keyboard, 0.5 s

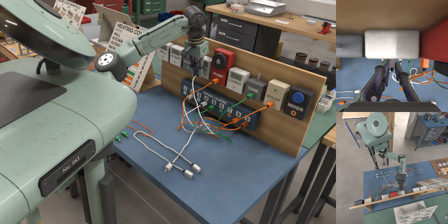R 156 492 1138, 18 97 18, 69 0 -72, 14. Base. Camera 1558, 3 52 85, 100 -5 0

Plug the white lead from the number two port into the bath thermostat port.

> d3 w3 x14
